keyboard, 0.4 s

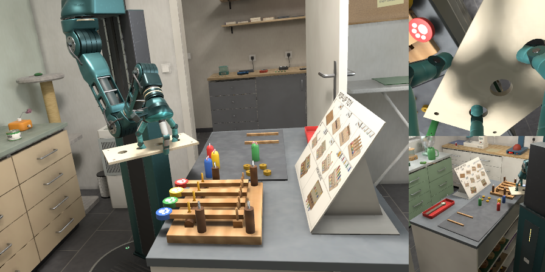R -169 320 1025, 0 100 0, -40 0 92, 89, tips 0 -42 152, 51 29 152, -50 29 152. Base. Camera 466, -3 28 96, 100 10 0

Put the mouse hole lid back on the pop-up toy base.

> r1 x15 B 95 9 10.7
